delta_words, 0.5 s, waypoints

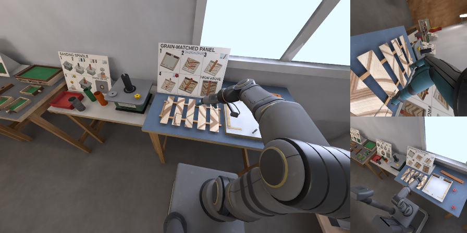R 161 454 405, 8 91 40, -98 0 19, 60, tips 13 -11 103, 13 88 104, 5 36 63. Base. Camera 1423, 0 80 60, 100 0 0

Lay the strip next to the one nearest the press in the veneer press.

R down 45 open 1t500500500i500501500m500500500
